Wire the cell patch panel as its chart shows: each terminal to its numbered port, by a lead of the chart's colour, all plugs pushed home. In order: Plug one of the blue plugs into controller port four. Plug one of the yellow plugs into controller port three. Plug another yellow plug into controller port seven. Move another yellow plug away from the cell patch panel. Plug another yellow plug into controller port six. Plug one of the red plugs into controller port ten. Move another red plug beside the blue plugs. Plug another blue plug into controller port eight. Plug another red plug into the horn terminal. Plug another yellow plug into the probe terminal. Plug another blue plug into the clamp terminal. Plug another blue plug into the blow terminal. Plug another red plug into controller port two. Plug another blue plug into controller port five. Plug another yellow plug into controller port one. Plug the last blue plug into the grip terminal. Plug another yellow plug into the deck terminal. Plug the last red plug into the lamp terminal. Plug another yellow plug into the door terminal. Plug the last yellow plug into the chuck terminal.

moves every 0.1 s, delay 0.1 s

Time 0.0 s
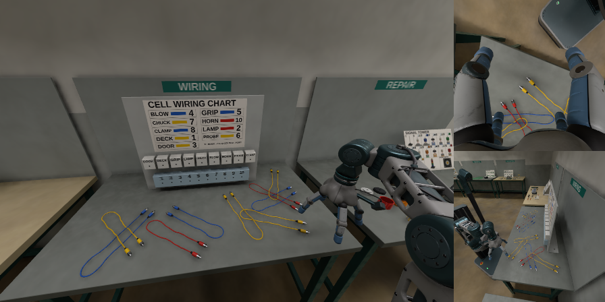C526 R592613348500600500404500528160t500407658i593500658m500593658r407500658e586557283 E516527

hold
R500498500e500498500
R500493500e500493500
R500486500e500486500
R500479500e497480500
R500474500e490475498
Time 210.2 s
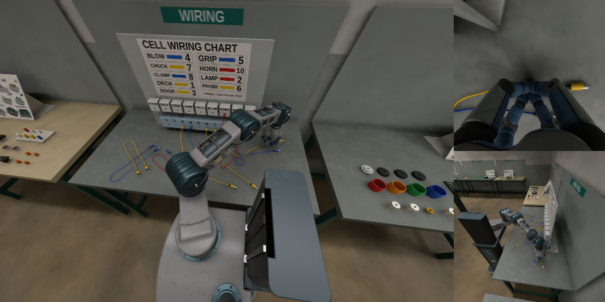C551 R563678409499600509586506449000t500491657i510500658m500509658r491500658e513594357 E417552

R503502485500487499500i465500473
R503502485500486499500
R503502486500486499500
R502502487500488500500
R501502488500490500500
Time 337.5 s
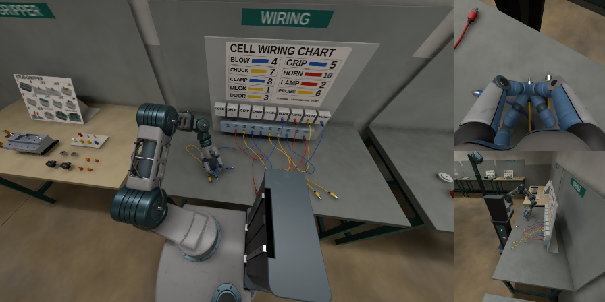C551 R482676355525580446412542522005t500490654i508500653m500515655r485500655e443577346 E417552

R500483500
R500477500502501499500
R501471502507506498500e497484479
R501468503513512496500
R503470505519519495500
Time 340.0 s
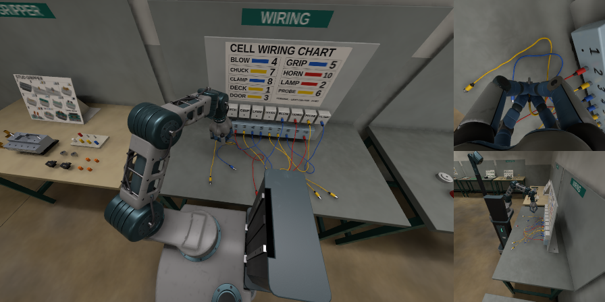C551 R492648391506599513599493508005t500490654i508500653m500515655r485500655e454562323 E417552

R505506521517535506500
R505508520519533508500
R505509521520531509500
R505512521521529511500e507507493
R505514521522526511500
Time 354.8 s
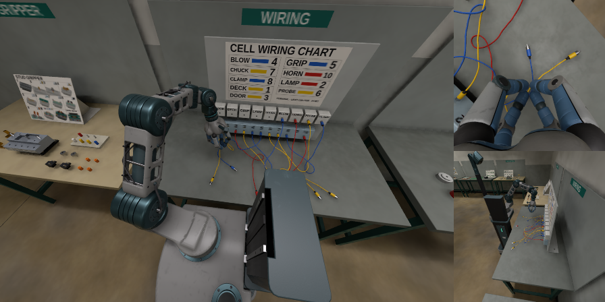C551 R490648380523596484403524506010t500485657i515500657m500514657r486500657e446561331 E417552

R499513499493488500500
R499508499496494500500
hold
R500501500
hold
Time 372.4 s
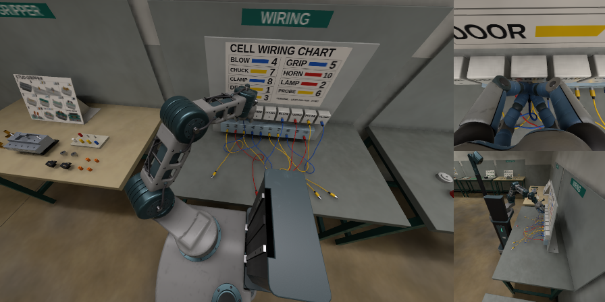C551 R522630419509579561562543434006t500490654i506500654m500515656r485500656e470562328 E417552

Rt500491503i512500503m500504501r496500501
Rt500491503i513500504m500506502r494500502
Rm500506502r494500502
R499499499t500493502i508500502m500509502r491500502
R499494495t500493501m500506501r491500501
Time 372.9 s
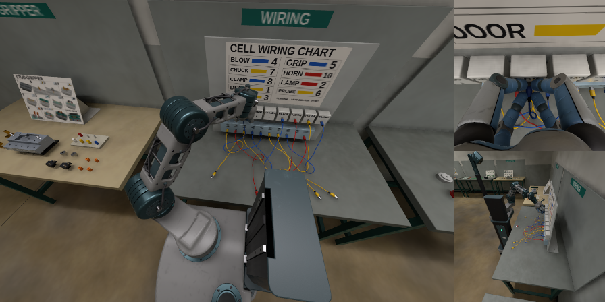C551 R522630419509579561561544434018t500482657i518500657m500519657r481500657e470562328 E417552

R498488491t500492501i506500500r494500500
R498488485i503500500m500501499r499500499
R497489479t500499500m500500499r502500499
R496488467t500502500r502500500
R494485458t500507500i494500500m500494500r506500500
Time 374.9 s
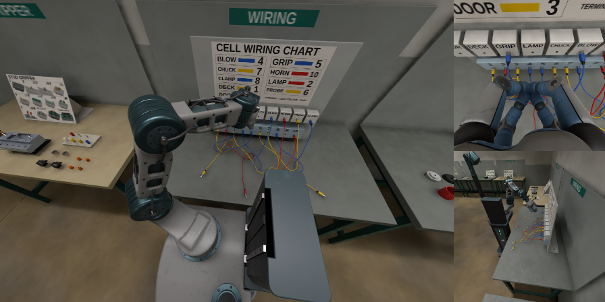C551 R518619395509579561561544434004t500489656i510500655m500511655r490500655e460552312 E417552

hold
hold
R498501499496496498500 B500500500
R495501499492491496500
R493503498488486493500
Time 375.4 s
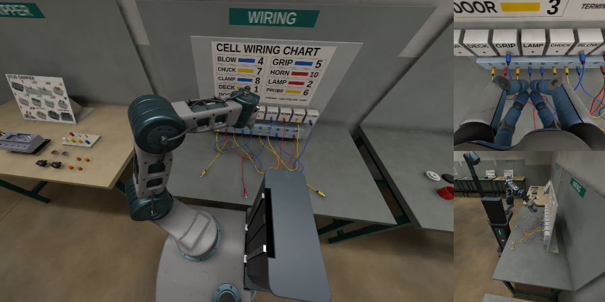C551 R518619395509580560563542435009t500486658i514500657m500514657r486500657e461552312 E417552

R490505496484482492500
R486507494482477491500
R484509493482473491500
R482510493482470491500
R481511492483468492500
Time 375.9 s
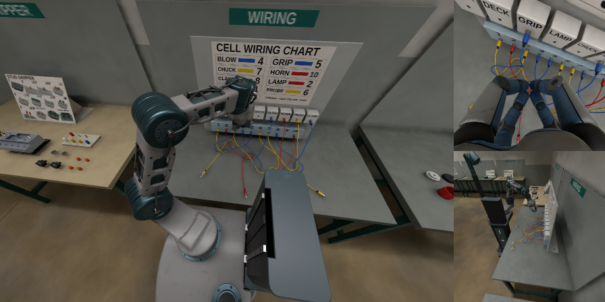C551 R512623392503592538588516454009t500486658i514500658m500514657r486500657e461553317 E417552

R480512491485466493500
R480513490488465494500
R479514490490464495500
R479515490491463496500
R479516490492462497500
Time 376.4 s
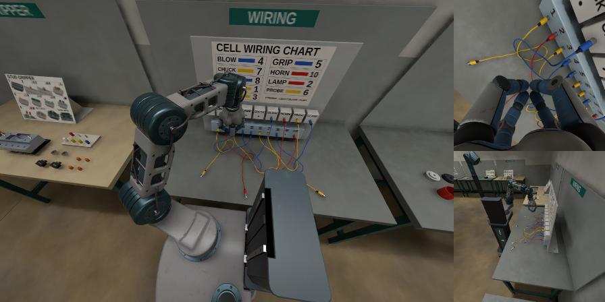C551 R502629386499599516599499513009t500486658i514500658m500514657r486500657e458556320 E417552

R478517489494462498500e493507497
R478518489495463499500
R479519489495463500500
R479520490494462502500
R479521490494462503500
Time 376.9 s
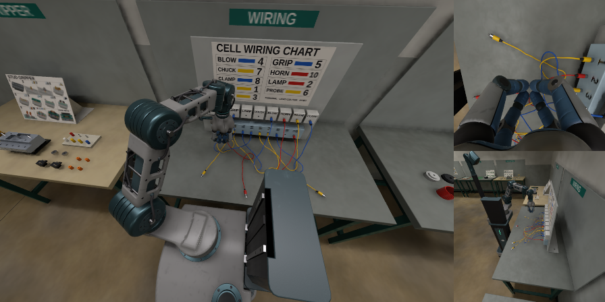C551 R491639381496600503569500572009t500486658i514500658m500514657r486500657e455559320 E417552

R480523490494463505500
R480525490493464507500
R481528491491465509500
R482530492491467510500
R486531493492472510500e505523520
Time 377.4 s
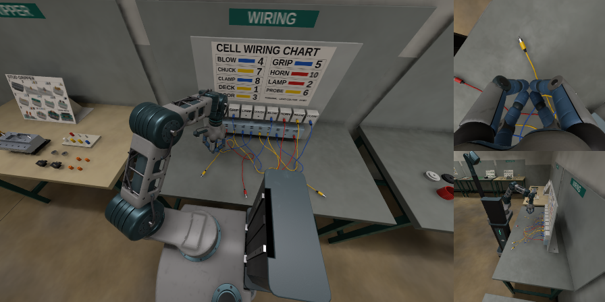C551 R480651375489598486509515598009t500486658i514500658m500514657r486500657e454564324 E417552

R490530495493478509500
R494525497495486506500
R497519499497492504500
R499511500
hold
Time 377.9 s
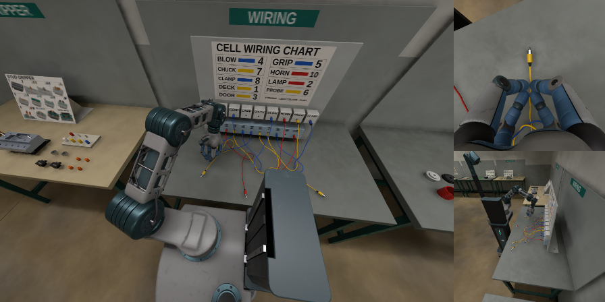C551 R475665372483594470472524593009t500486658i514500658m500514657r486500657e457573333 E417552

hold
hold
R496497493496500502500
R491496484492499504500
R486500476488499506500
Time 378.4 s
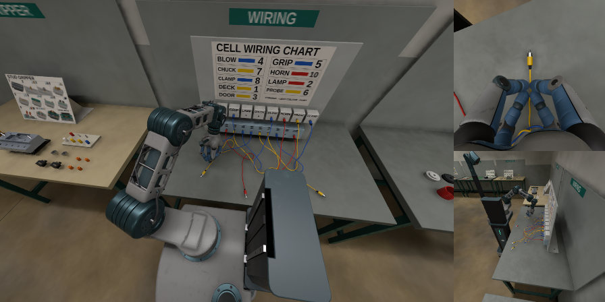C551 R474665370481592467471527592009t500486658i514500658m500514657r486500657e457573334 E417552

R483507472486499508500t500494500i506500500m500506500r494500500
R485515475487499508500t500492500i508500500m500508500r492500500
R489521481489499506500t500495500i505500500m500505500r495500500
R493520489t500495500i506500500m500506500r494500500
R497516496498500501500t500501500i499500500m500499500r501500500
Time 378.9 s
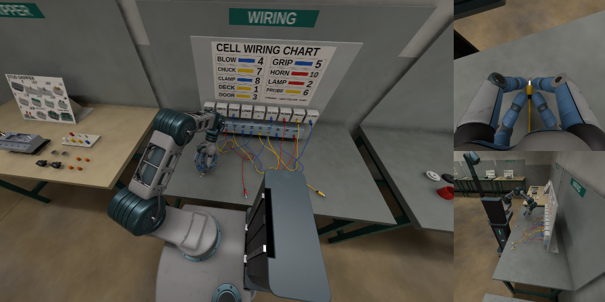C551 R466671358472581448465542584023t500479658i521500658m500520657r479500657e458577338 E417552

R500511499i499500500m500499500r501500500
R501509500
R500505501500500500500
hold
hold
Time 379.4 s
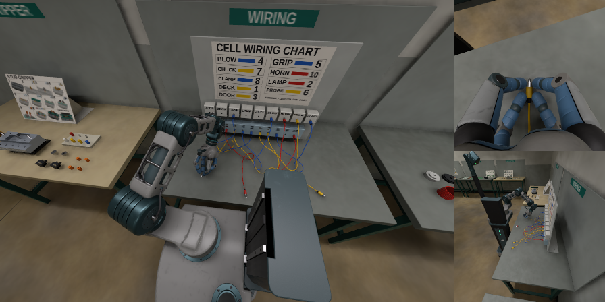C551 R466676358472580447465542583021t500480658i520500658m500520657r480500657e459581340 E417552

Rt500505500i495500500
R500501500
Rt500505500i495500500
Rt500502499i497500499m500497499r503500499
Rt500508495i487500492m500486493r514500493
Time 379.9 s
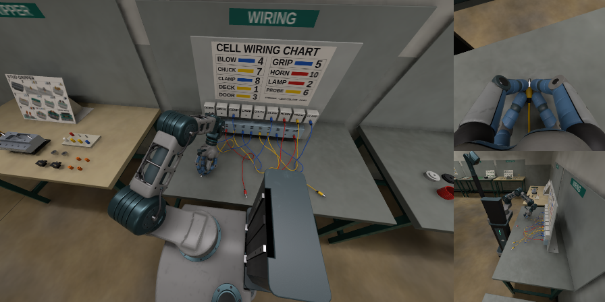C551 R466676358472580447465542583016t500485658i515500658m500520657r480500657e459581340 E417552

Rt500515490i476500484m500474485r526500485
Rt500518487i472500479m500468478r533500478
Rt500516490i475500482m500469479
Rm500472481r528500481
hold
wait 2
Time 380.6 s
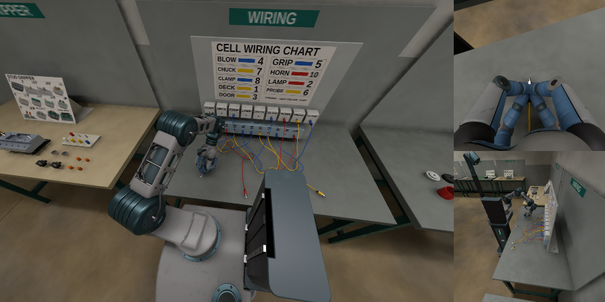C551 R466676358472580447465542583005t500491653i508500653m500515655r485500655e459581340 E417552

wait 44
R500496500
R500491500
R500483500m500471480
R500476500501501499500
R501469502503505495500
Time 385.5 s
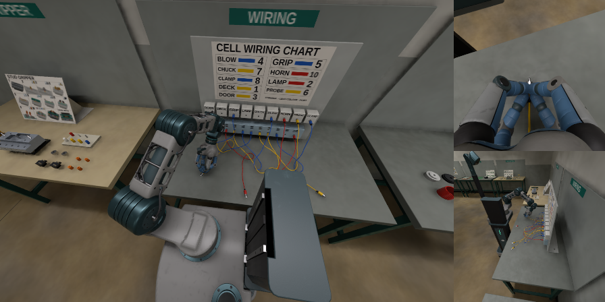C551 R466672358472580447465542584005t500491653i508500653m500515655r485500655e459579339 E417552

R502464504506511490500
R503463507509517486500
R505465509510522483500
R506469512511526483500
R507472515511529484500
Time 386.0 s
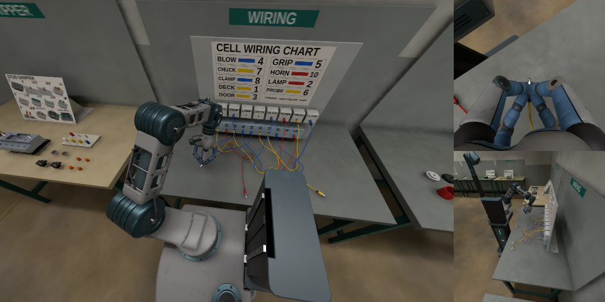C551 R467655361478591464493536593005t500491653i508500653m500515655r485500655e453564327 E417552

R508474517510532485500
R509476518509535487500
R509478520509537489500
R510479521508538491500
R510481522507538494500
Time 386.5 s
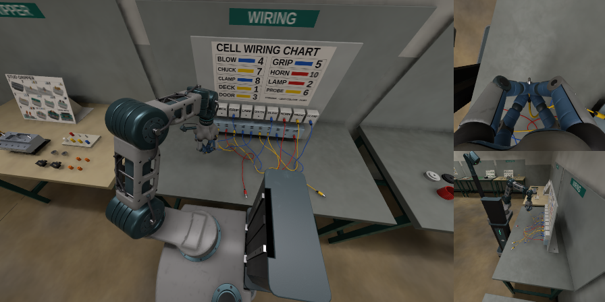C551 R472642370490599490554514583005t500491653i508500653m500515655r485500655e448555316 E417552

R511483523507539496500
R511484524507539498500
R511485524507540499500e503502503
R511487525508539501500
R510489525510539502500
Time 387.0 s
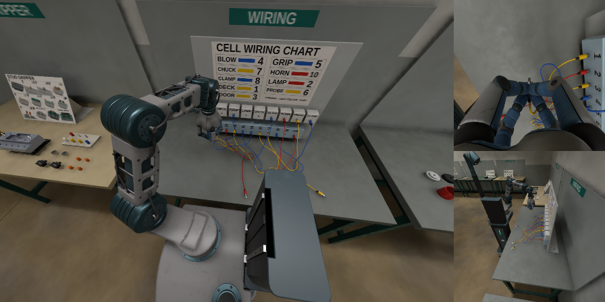C551 R478633383497600507596501528005t500491653i508500653m500515655r485500655e448553316 E417552

R511491526513538504500
R510492526515536505500
R510494525517534506500
R509496525518532507500
R508499525520528508500
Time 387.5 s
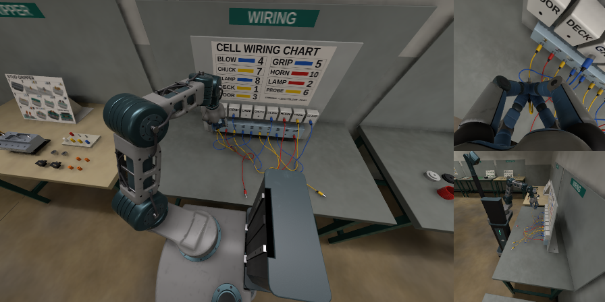C551 R483628397501595530593510464005t500491653i508500653m500515655r485500655e449552316 E417552

R508501525520525508500
R508504524519521507500
R506506523516517506500
R504508519512511505500
R503508515508506503500
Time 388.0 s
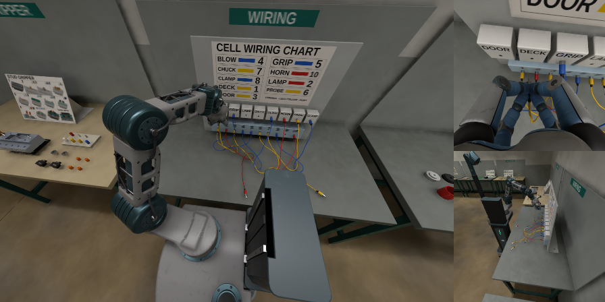C551 R488629411508582557567538436005t500491653i508500653m500515655r485500655e450553315 E417552

R502505508504503501500
R500502503502501500500
hold
hold
hold
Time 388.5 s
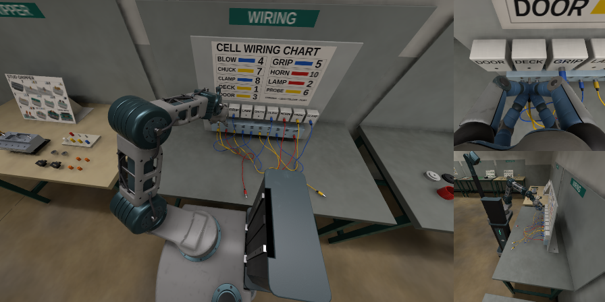C551 R489631415509577563562545436005t500491653i508500653m500515655r485500655e451554316 E417552

hold
hold
R501500506
R502501512499499501500
R502501512
R501501509
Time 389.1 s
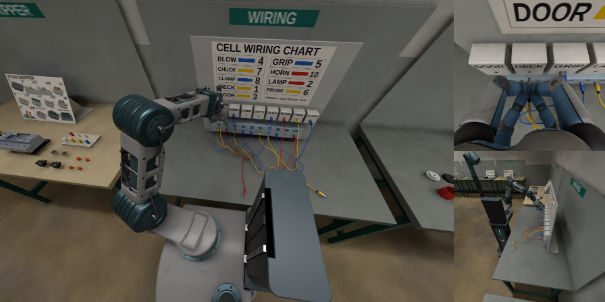C551 R489631418508578562562544436005t500491653i508500653m500515655r485500655e451555318 E417552

R500499506
R501499505
R501498506
R501496506
R501496506
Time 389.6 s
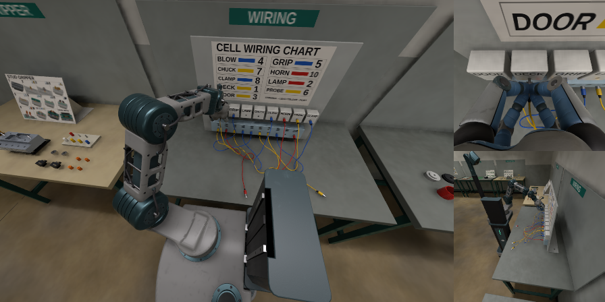C551 R489631421508578562562544436005t500491653i508500653m500515655r485500655e453556321 E417552

R501497508
R501497509
R501497510
hold
hold
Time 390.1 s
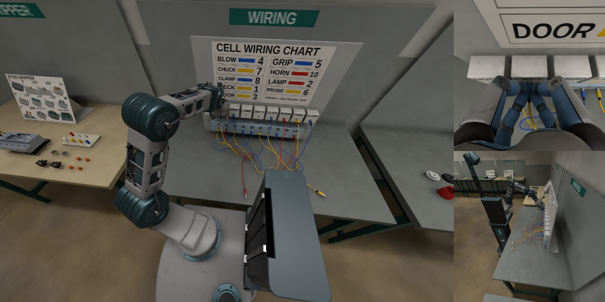C551 R490630424508579561562544435005t500491653i508500653m500515655r485500655e453556324 E417552

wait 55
R500499502501500500500
R500500499500500500500t500515491i477500484
Rt500509495i484500490m500478487r521500487
Rt500498500i500500499m500493496r507500496
Rt500490504i511500504m500504502r496500502
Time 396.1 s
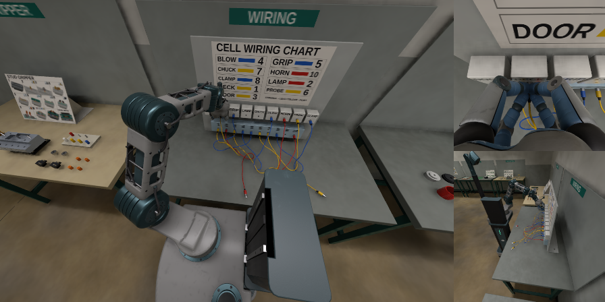C551 R490630423508579561562544435006t500490654i508500653m500515655r485500655e453556323 E417552

Rt500490503i512500504m500506502r494500502
Ri509500503m500506502r494500502
R499499499t500493501i507500501m500509502r491500502
R499494495t500493501i506500501m500508501r492500501
R499487491499499500500t500492501i507500501m500504500r495500500
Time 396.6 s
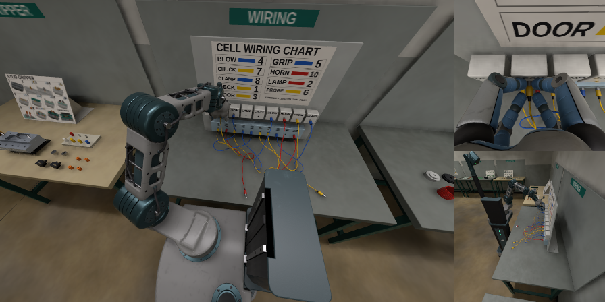C551 R489630422508579561562544435025t500479657i520500657m500523658r477500658e453556323 E417552

R499484485496496498500t500496501i504500501r499500500
R500485482493493495500t500500501i501500500m500499500r501500500
R503487477487486492500t500502500
R506488473482480490500t500506500i494500500m500494500r506500500
R508492472479475489500t500506500i490500500m500489500r511500500
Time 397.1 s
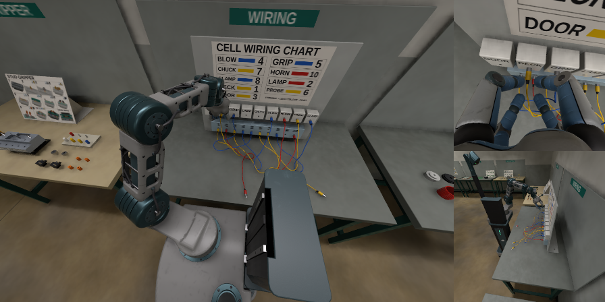C551 R490622413507586551575530440030t500475658i525500657m500525658r475500658e451553318 E417552

R508496472479472489500t500506500i495500500m500494500r506500500
R509500472480469491500t500506500i494500500m500494500r506500500
R511502472481467492500t500504498i495500498m500495498r505500498
R512504472483465493500t500511495i483500492m500484492r517500492e508508508
R512505472485463495500t500505498i494500497m500493497r507500497
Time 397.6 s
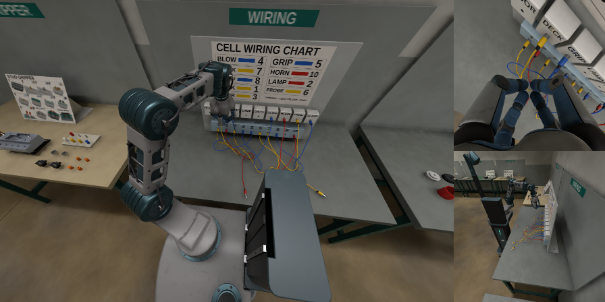C551 R494622397504598522599500484010t500485657i514500657m500514657r486500657e454553322 E417552

R512507471488462496500t500509496i488500493m500487493r513500493
R513509472490462497500t500513492i480500487m500479486r520500486
R512511472492461497500t500497502i504500502m500504502r496500502
R513512472494461498500i505500503
R513513472495461498500
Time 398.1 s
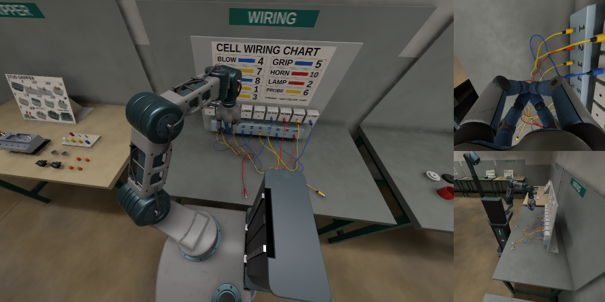C551 R501626382501600506586496550006t500487656i512500656m500512656r488500656e456555321 E417552

R513514472496461498500
R512514473497461498500
R513515474497461499500
R513517475496461499500
R513519475495461499500
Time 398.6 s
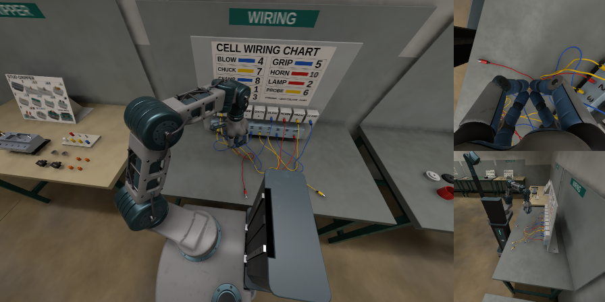C551 R507634368501600501533499594010t500486657i514500657m500515657r486500657e457555316 E417552

R513520475494461499500
R512522476492461500500
R512524477490462501500
R511526478488463502500
R512529480486464504500
